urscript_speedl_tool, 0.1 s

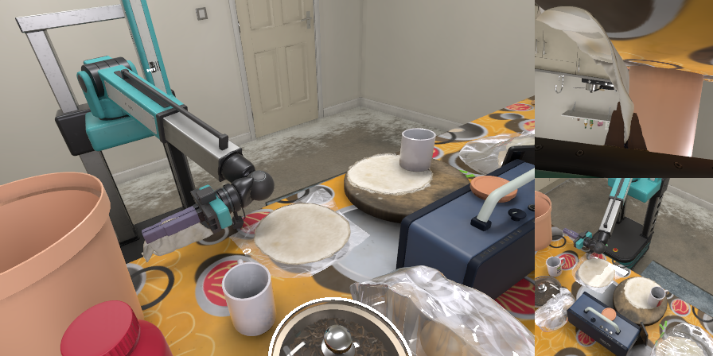R -304 406 521, -88 6 -48, 48 0 -88, 2. Camera 1246, -6 50 87, 99 12 0

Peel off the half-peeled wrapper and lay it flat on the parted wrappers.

speedl(in_tool([0.026, 0.026, 0.005, -0.05, 0.03, -0.01]), a=5)
rq_move(255)
